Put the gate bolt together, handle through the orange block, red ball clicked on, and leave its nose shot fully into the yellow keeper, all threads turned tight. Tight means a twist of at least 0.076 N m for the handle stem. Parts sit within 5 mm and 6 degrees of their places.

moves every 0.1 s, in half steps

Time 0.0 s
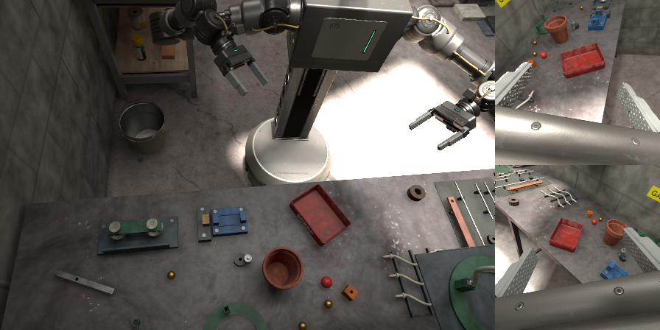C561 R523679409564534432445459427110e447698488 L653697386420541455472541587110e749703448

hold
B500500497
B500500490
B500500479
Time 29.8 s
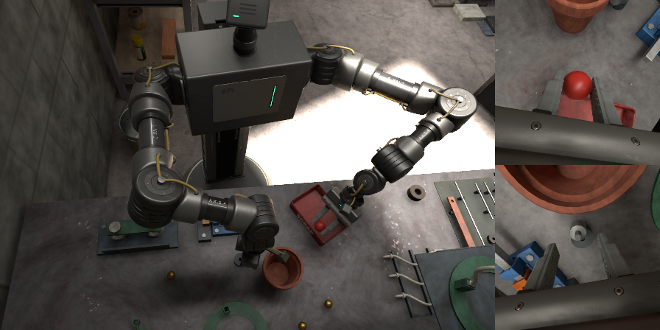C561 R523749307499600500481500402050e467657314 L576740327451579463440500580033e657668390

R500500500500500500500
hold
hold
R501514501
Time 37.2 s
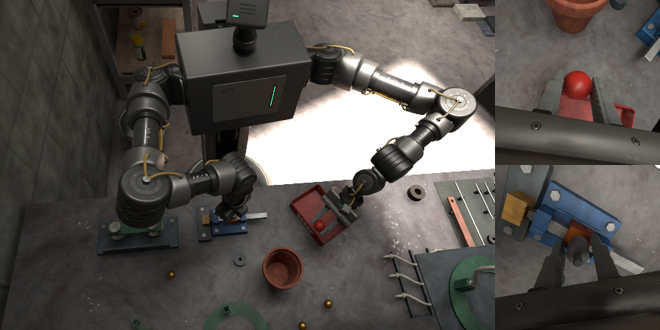C561 R510752339500600500566500575033e461657314 L576740327451579463440500580033e657668390

hold
R499498501500500500500
hold
hold
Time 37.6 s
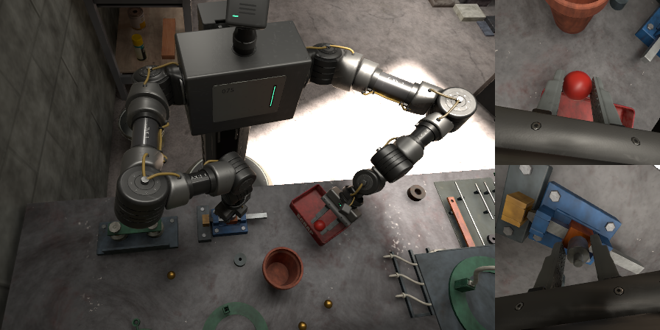C561 R510752339501600500566500575033e461656314 L576740327451579463440500580033e657668390

hold
R500500500500454500500
R500500500500408500500
R500500500500388500500e503494503
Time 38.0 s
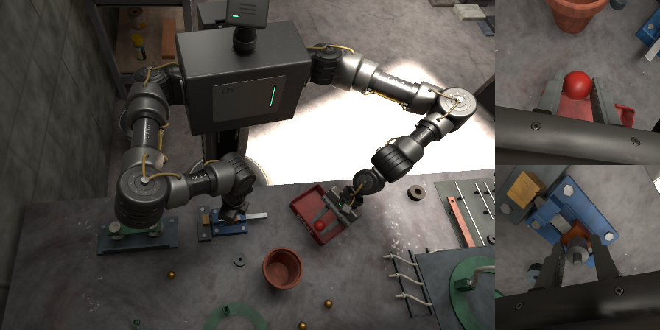C561 R510752339501600500530500596033e461657313 L576740327451579463440500580033e657668390

R500500500499386501500
R500498500497386500500
R500500500500384500500
R500500500500384500500e501494501
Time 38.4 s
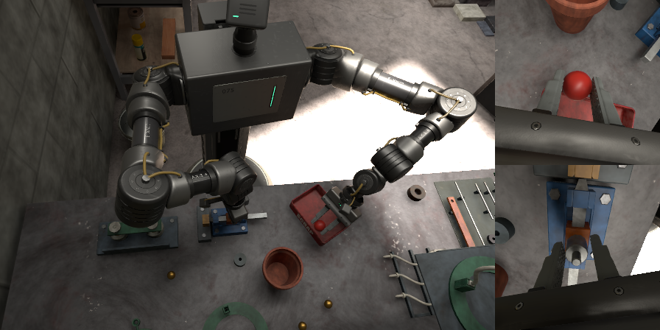C561 R510751339500600500458500591033e461656314 L576740327451579463440500580033e657668390

R500500500500386500500
R500500500500386500500
R500500500500386500500
R500500500497386500500e501492501
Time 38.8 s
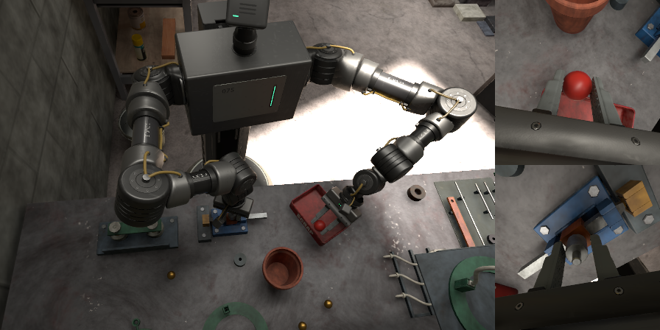C561 R510751339500600500402500520033e461655314 L576740327451579463440500580033e657668390

R499500501497386500500
R499498501500386500500
R500498500500384500500e499494501
R500500500500386500500
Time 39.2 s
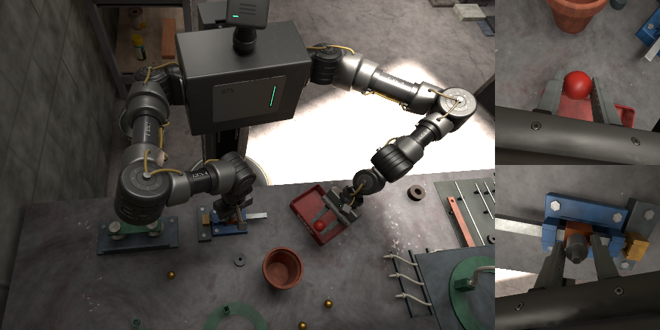C561 R510751339501600500420500440033e462654314 L576740327451579463440500580033e657668390

R500500500499386501500
R500500500500386500500e503494503
R500500500500384500500
R500500500500386500500
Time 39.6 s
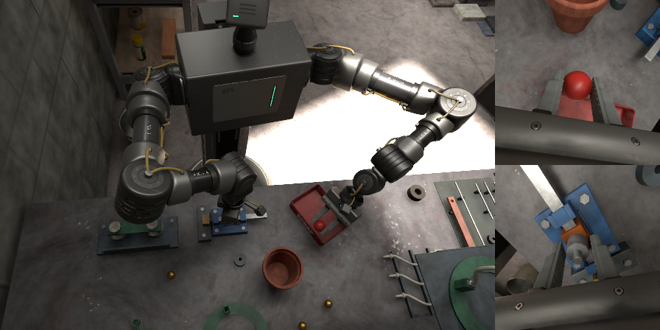C561 R510751339500600500490500400033e462653315 L576740327451579463440500580033e657668390

R499500501500386500500
R500500500500386500500e501496501
R500500500500386500500
R500498500500386500500
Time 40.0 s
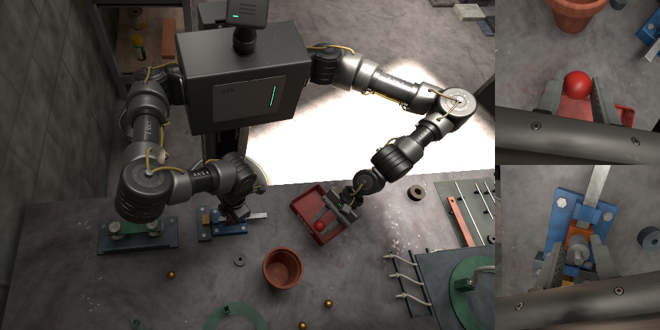C561 R510751339500600500567500426033e462652315 L576740327451579463440500580033e657668390

R500498500500386500500e499492501
R499500499499384499500
R500500500499386499500
R499500501499386501500e504496501
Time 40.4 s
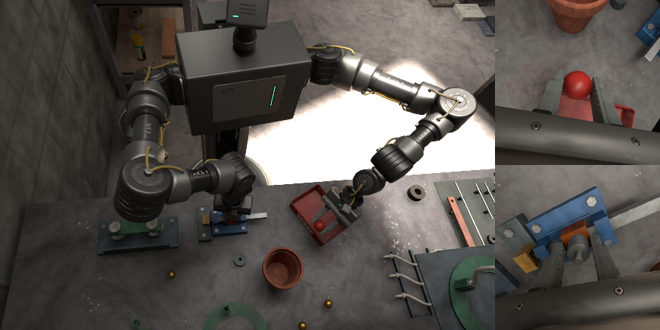C561 R510751339501600500600499500033e462651315 L576740327451579463440500580033e657668390

R500500500499394501500
R500500500500432500500
hold
R499500501500496500500
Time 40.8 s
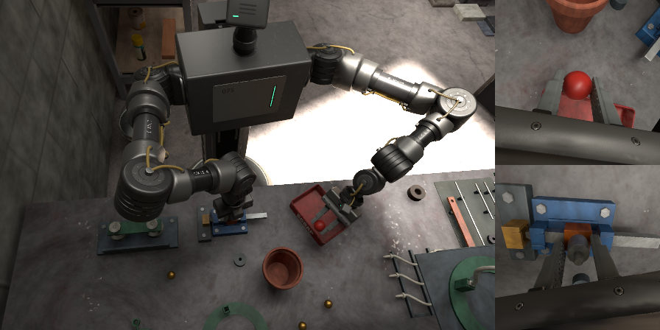C561 R510751339501600500592499540033e462651315 L576740327451579463440500580033e657668390

R500500500500500500489
R500498500
hold
hold
hold
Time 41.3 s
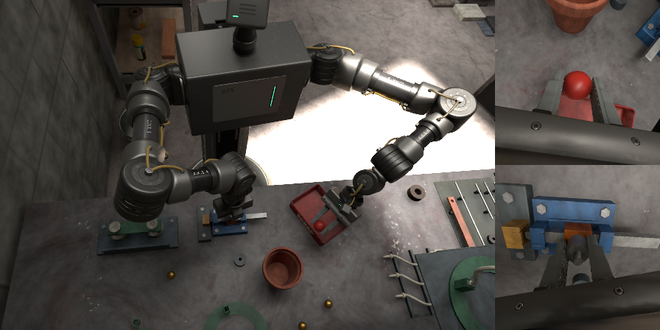C561 R510751339501600500592499540025e462651315 L576740327451579463440500580033e657668390

R500500500500500500496
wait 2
R500500500500546500500e501494501
R500500500500594500500
R500500500500614500500
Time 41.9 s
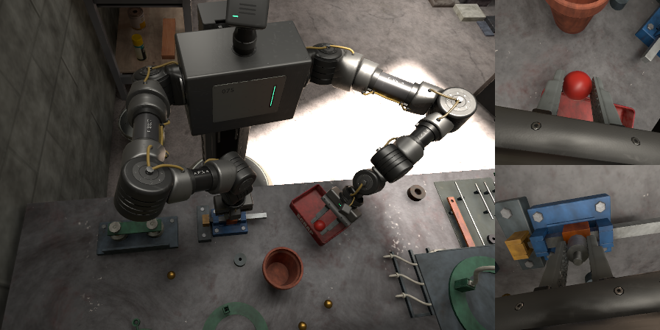C561 R510751339501600500600499509025e463651315 L576740327451579463440500580033e657668390

R500500500500614500500
R499500501501614499500e496502499
R499500501501614499500
R500500500501614499500
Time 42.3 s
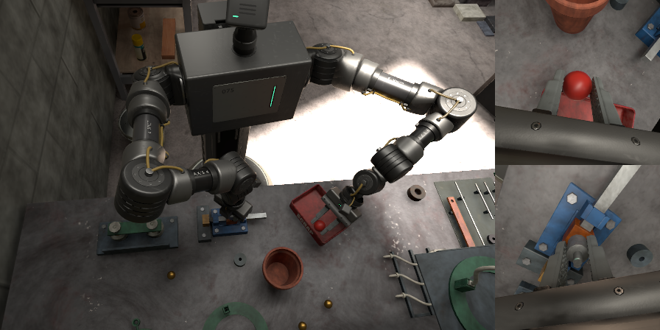C561 R510751339500600499573499432025e462652315 L576740327451579463440500580033e657668390

R500500500501614499500
R500500500501614499500e497498500
R500500500500614500500
R500500500500614500500
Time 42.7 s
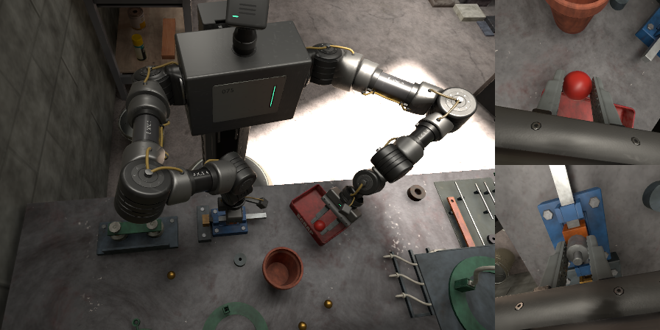C561 R510751339500600500499500400025e462652315 L576740327451579463440500580033e657668390

R501500501501616499500
R499500501501616499500
R499500501500614500500e499502499
R499500501500614500500
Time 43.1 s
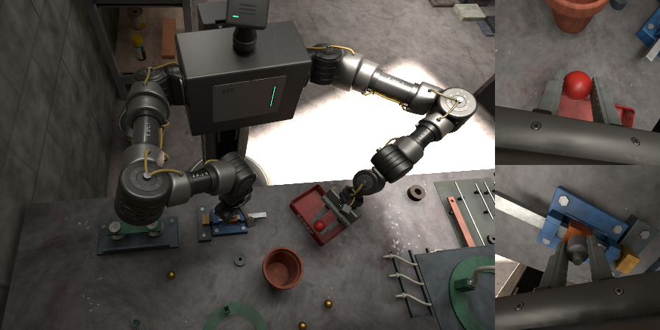C561 R510751339500600500425500434025e462654314 L576740327451579463440500580033e657668390

R501500501501614499500
R501500501501614499500e499502499
R501500501501614499500
R501500501501616499500
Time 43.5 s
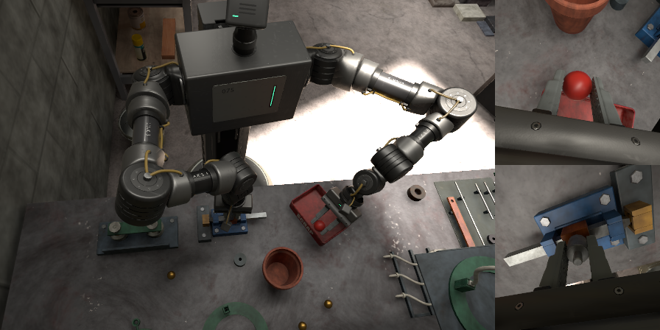C561 R510752339500600499401500511025e462654314 L576740327451579463440500580033e657668390

R501500501501616499500
R501500501501614499500e497502500
R499500501501614499500
R499500501500614500500
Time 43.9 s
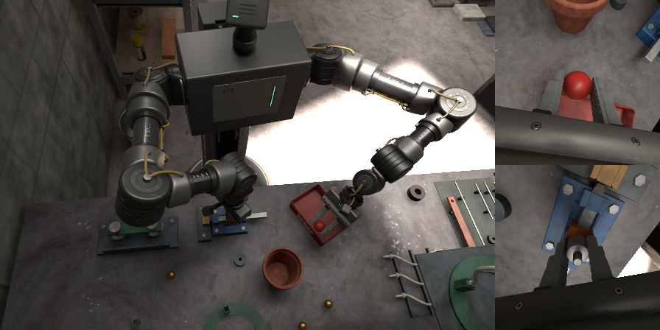C561 R510752339500600500442500581025e462655314 L576740327451579463440500580033e657668390

R500500500500614500500
R500500500501614499500e497502500
R500500500500614497500
R500500500499614499500
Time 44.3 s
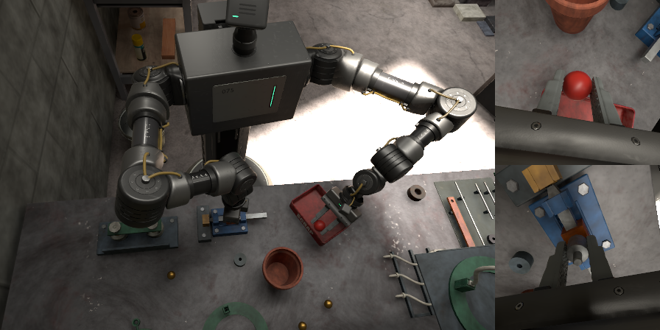C561 R510752339500600500520500598025e461656314 L576740327451579463440500580033e657668390

R500500500500608500510
R500500500501568499508
hold
R499500501500504500500
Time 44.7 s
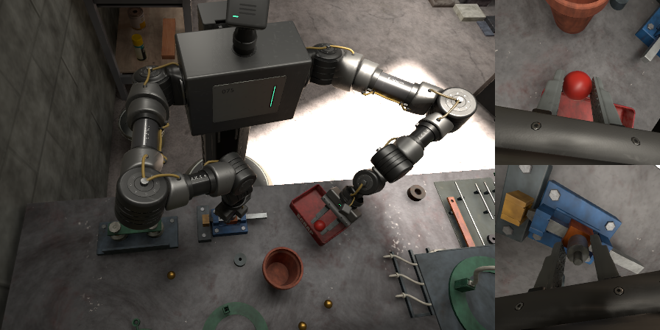C561 R510752339501600500566500575033e461657313 L576740327451579463440500580033e657668390

hold
hold
hold
R500498500500452500500e503492503
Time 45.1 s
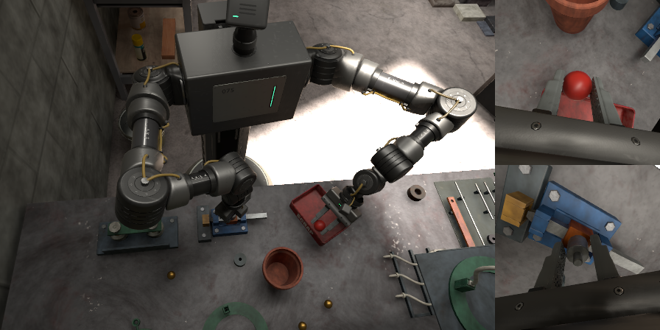C561 R510752339500600500566500575033e461657313 L576740327451579463440500580033e657668390

R500498500500406500500
R500500500500388500500
R500500500500386500500e501494501
R500500500500386500500
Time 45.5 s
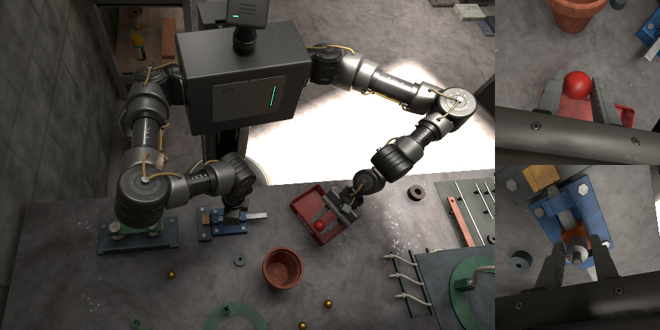C561 R510752339500600500498500600033e461656314 L576740327451579463440500580033e657668390

R500500500499386499500
R499500501497384500500
R500500500499384501500e506492503
R500500500500386500500
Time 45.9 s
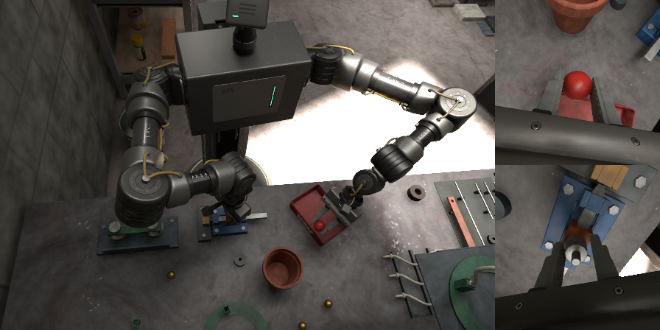C561 R510752339500600500425501566033e461655314 L576740327451579463440500580033e657668390

R500500500500386500500
R500498500500386500500e503492503
R500500500499386501500
R500500500500384500500
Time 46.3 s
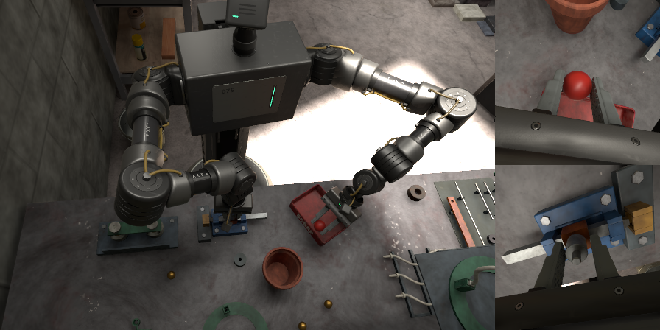C561 R510752339500600500401500488033e462654314 L576740327451579463440500580033e657668390

R499500501500386500500
R500500500499386499500e503494503
R500500500499386499500
R500498500500386500500
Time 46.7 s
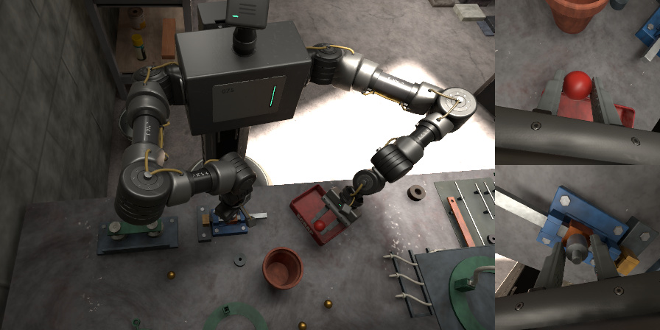C561 R510752339501600500442500419033e462653315 L576740327451579463440500580033e657668390

R499500501500386500500
R500500500500386500500e503492503
R500500500499384501500
R500498500499386501500
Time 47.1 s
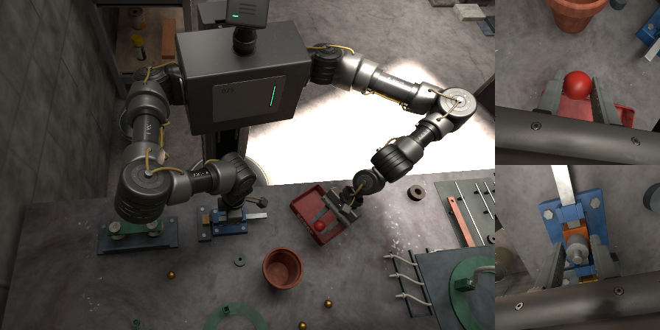C561 R510752339500600500522500402033e463652315 L576740327451579463440500580033e657668390

R500500500500386500500
R500500500500386500500e499496501
R500500500500386500500
R499500501500384500500
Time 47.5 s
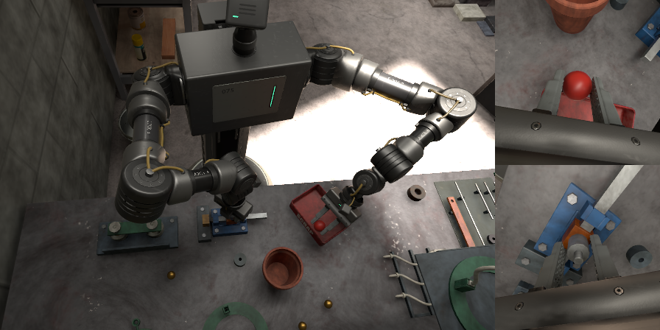C561 R510752339500600500587500450033e463652315 L576740327451579463440500580033e657668390

R500500500500384500500e501492501
R500500500500386500500
R500498500500394500500
R499500501500432500500
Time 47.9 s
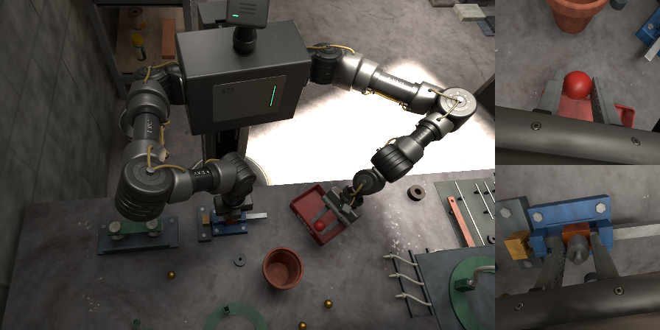C561 R510752339501600500596499529033e463651315 L576740327451579463440500580033e657668390

hold
R500500500500496500500
R500500500500500500489
hold
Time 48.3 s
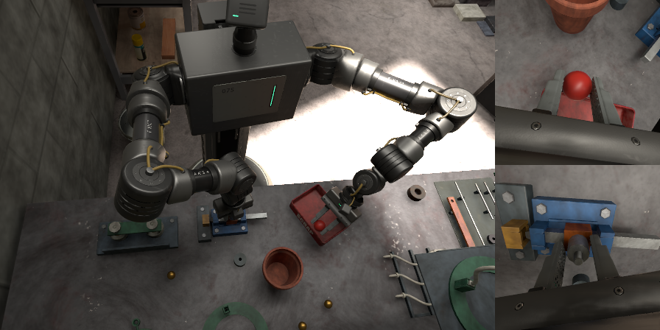C561 R510752339501600500592499540033e463651315 L576740327451579463440500580033e657668390

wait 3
R500500500500500500496
hold
hold
R500500500500546500500
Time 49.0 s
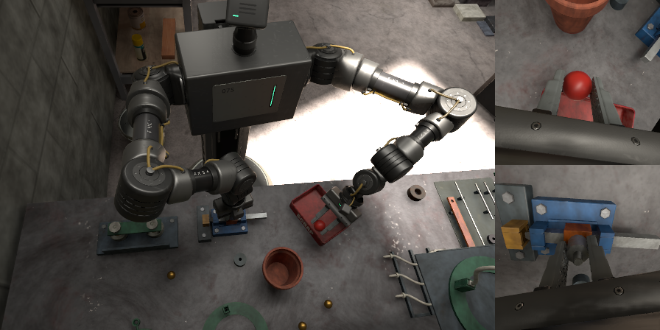C561 R510752339501600500593499537025e463651315 L576740327451579463440500580033e657668390

R500500500500592500500e500500500
R500500500500614500500
R499500499500614500500
R500500500500614500500
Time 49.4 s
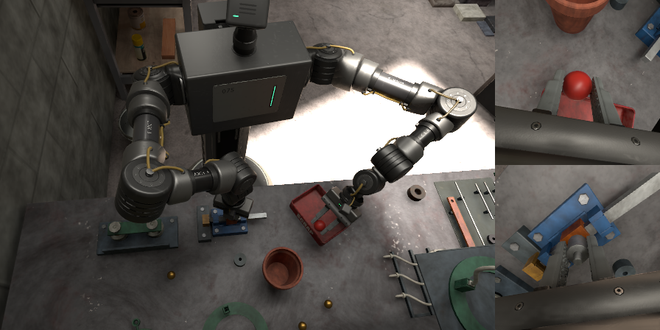C561 R510752339500600500591499458025e463652315 L576740327451579463440500580033e657668390

R500500500500614500500e500500500
R499500501501616499500
R499500501501616499500
R500500500500614500500e497500497
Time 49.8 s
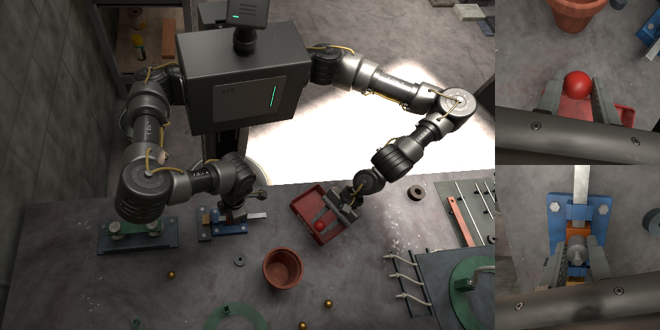C561 R510752339500600500530500405025e462653315 L576740327451579463440500580033e657668390

R500500500500614500500
R500500500500616500500
R500500500501614499500
R501500501501614499500e496500499
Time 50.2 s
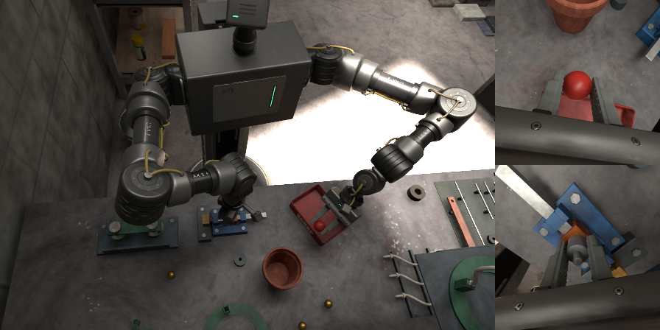C561 R510752338500600500449500414025e462654314 L576740327451579463440500580033e657668390

R500500503500614500500
R500500503500614500500
R499500501501614499500
R499500501501614499500e496502499
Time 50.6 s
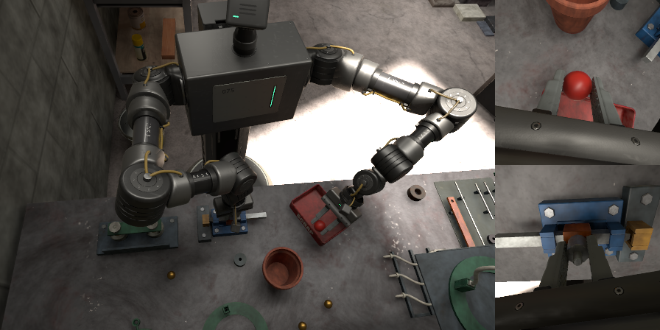C561 R510752338500600500405500470025e462654314 L576740327451579463440500580033e657668390

R500500503501614499500
R501500501501614499500
R501500501501616499500
R501500501501614499500e497502500
